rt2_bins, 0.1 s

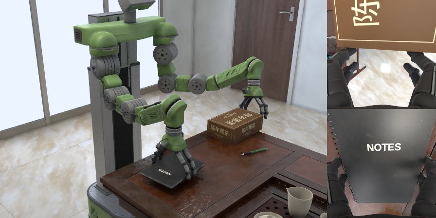R 642 -295 37, 0 0 -100, -99 -12 0, 126, tips 18 -83 141, 18 83 141, -18 83 141, -18 -84 140. L 561 354 43, 25 -26 -93, -97 0 -26, 100, tips 18 58 147, 18 -58 147, -18 -58 147, -18 58 147. Camera 1507 -1163 769, -68 64 -37, 69 73 0

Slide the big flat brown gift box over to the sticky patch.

0 125 118 141 128 128 119 0 128 128 128 128 128 128 128 128 128 128 128 128 131 114 128 128 128 128 53 128 128 128 128 128 128 128 128 128 128 128 128
